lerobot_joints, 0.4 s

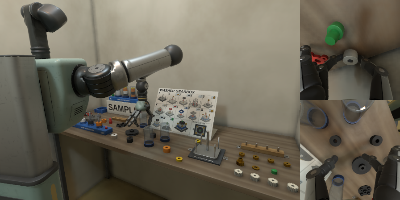R joints 117 52 -126 116 -74 14 22, 440 -300 905, -12 -2 -99, -61 79 6, 61, tips 0 -41 145, 23 101 131, 0 38 147, -23 102 129. L joints 96 33 -125 58 -53 6 61, 734 393 840, 30 13 -95, -49 87 -4, 31, tips 0 26 145, 23 -96 134, 0 -23 146, -23 -93 137. Torso joints 703. Base. Camera -549 -564 1291, 95 21 -22, 21 -98 -3
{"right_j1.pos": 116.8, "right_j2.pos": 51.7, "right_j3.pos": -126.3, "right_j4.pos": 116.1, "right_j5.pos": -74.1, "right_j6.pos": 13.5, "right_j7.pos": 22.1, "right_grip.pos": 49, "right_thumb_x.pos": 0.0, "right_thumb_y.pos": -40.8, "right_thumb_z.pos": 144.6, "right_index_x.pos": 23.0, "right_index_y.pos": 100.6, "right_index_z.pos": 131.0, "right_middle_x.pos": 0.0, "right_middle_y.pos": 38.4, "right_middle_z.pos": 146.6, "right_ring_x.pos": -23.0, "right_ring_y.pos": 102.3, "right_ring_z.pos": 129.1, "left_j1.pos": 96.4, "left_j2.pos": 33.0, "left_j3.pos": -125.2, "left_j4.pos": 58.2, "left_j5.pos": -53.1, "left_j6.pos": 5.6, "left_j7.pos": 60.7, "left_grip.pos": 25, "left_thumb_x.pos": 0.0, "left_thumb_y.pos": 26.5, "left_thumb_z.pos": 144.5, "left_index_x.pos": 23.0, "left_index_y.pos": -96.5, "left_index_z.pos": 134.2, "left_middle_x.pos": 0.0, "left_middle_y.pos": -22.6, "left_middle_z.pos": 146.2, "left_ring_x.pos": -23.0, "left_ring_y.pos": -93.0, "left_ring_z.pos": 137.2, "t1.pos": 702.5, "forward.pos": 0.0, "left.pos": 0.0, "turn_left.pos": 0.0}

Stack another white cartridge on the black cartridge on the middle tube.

{"right_j1.pos": 115.8, "right_j2.pos": 58.3, "right_j3.pos": -129.2, "right_j4.pos": 112.6, "right_j5.pos": -75.9, "right_j6.pos": 10.6, "right_j7.pos": 19.8, "right_grip.pos": 49, "right_thumb_x.pos": 0.0, "right_thumb_y.pos": -40.9, "right_thumb_z.pos": 144.6, "right_index_x.pos": 23.0, "right_index_y.pos": 104.0, "right_index_z.pos": 127.6, "right_middle_x.pos": 0.0, "right_middle_y.pos": 38.8, "right_middle_z.pos": 146.6, "right_ring_x.pos": -23.0, "right_ring_y.pos": 101.9, "right_ring_z.pos": 129.6, "left_j1.pos": 96.4, "left_j2.pos": 33.0, "left_j3.pos": -125.2, "left_j4.pos": 58.0, "left_j5.pos": -53.1, "left_j6.pos": 5.7, "left_j7.pos": 60.6, "left_grip.pos": 14, "left_thumb_x.pos": 0.0, "left_thumb_y.pos": 20.4, "left_thumb_z.pos": 143.5, "left_index_x.pos": 23.0, "left_index_y.pos": -89.0, "left_index_z.pos": 139.7, "left_middle_x.pos": 0.0, "left_middle_y.pos": -14.6, "left_middle_z.pos": 144.2, "left_ring_x.pos": -23.0, "left_ring_y.pos": -88.1, "left_ring_z.pos": 140.8, "t1.pos": 702.6, "forward.pos": 0.0, "left.pos": 0.0, "turn_left.pos": 0.0}
